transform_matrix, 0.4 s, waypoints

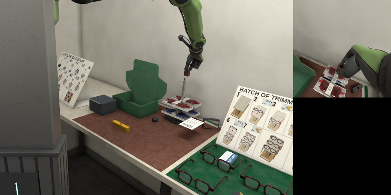R 425 -658 293, 23 26 -94, 72 -70 -2, 9, tips 15 29 124, 15 62 125, 7 45 63, -10 42 56. Base. Camera -805 -315 578, 94 -10 -34, -8 -99 7
matrix: 0.659 0.716 0.229 0.425 0.668 -0.697 0.259 -0.658 0.345 -0.017 -0.938 0.293; gripper: 0.009; thumb: 0.015 0.029 0.124; index: 0.015 0.062 0.125; middle: 0.007 0.045 0.063; ring: -0.010 0.042 0.056
base: 0.000 0.000 0.000

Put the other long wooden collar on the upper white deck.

matrix: 0.693 0.683 0.231 0.432 0.646 -0.730 0.223 -0.651 0.321 -0.005 -0.947 0.285; gripper: 0.000; thumb: 0.017 0.048 0.118; index: 0.018 0.044 0.119; ring: -0.010 0.041 0.057
